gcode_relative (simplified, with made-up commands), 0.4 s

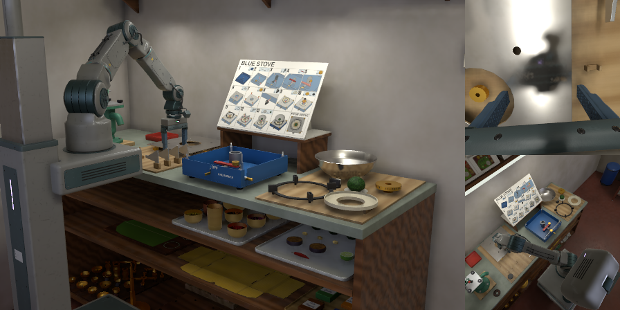R 607 196 37, 0 -1 -100, -100 0 0, 101. Base. Camera -855 -1404 508, 73 64 -23, 66 -75 0

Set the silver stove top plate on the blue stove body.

G91 G1 X0.8 Y0.4 Z-1.1 A0.0 B0.0 C0.0 S60.7
